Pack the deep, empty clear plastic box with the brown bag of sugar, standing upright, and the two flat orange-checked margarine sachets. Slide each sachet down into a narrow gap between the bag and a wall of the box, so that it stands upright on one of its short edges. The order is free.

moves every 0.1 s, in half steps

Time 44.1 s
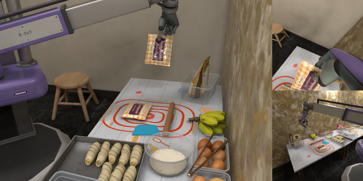C526 R525569524466594490540524588000t515535622i524551620m506550624r492529565l483531556e509522499

R565462475511558512500
R581478478512562503500
R581490478513564499500
R581496478511564497500
R581496480512564495500
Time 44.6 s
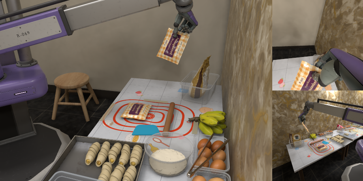C526 R545565519465592519579518558000t514535622i524551620m506550624r492529565l483531556e517520489

R578496481512562493500
R576496480512564493500
R576496480510564493500
R578496481509564490500
R576496480508562488500
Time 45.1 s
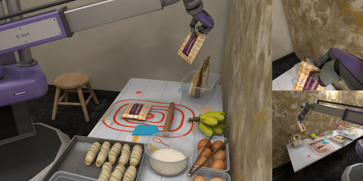C526 R565564515486590541599510511000t514535622i524551620m506550624r492529565l483531556e520522486

R576496482508564488500
R575496484508564488500
R571496485506562487500
R563496485504562487500
R548496487502554486500
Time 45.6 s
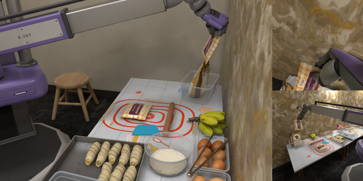C526 R584564511518587546591503460001t513535622i524551620m507551624r492529565l483531556e523525492

R524498495501532490500
R506498500
hold
hold
hold
